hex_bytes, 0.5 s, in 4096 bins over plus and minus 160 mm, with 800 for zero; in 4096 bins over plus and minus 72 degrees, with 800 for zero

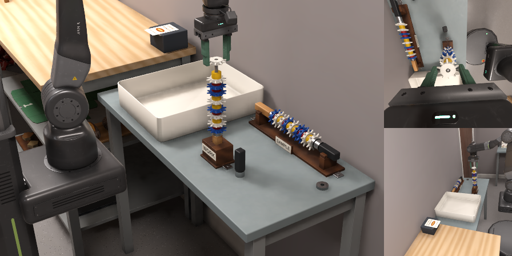R 44 652 1562, 0 100 0, -87 0 -50, 54. Base. Camera 979, -2 49 87, 100 4 0

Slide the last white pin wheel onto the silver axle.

7F980286F800800800994800800800
